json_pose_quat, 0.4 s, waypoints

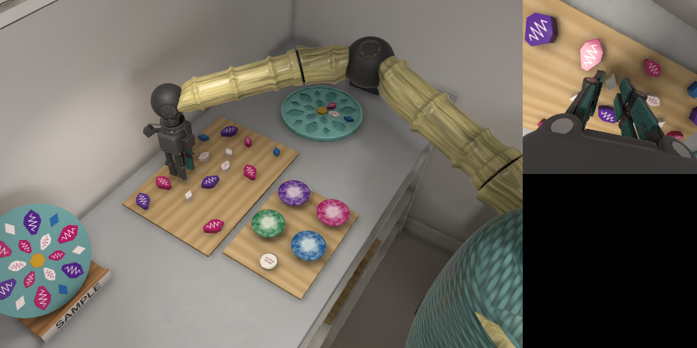R 910 6 858, -1 0 -100, 26 -97 0, 27. Base. Camera 142 542 1823, 45 -51 -74, -75 -66 0
{"arm": {"position": [0.910, 0.006, 0.858], "rotation": [0.001, 0.991, 0.130, -0.006], "gripper": 0.027}, "base": [0.000, 0.000, 0.000]}

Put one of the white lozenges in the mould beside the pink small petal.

{"arm": {"position": [0.911, 0.003, 0.834], "rotation": [0.001, 0.992, 0.126, -0.006]}, "base": [0.000, 0.000, -0.001]}
